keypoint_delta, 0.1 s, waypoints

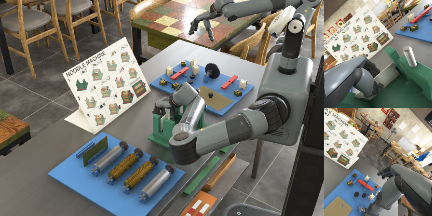R 187 870 1778, 0 100 0, -76 0 65, 96, tips 17 -13 122, 29 106 123, 6 107 125, -18 107 121. L 18 1104 1445, -2 100 4, 77 4 -64, 14, tips 17 -31 123, 25 -62 125, 6 -62 125, -14 -62 121. Base. Camera 1172, 0 59 81, 100 0 0

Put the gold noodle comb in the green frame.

R500499501500500500499500499t500500500 L500485500503500497496500503t500500500i500500500m500499500r500499500 B500500500
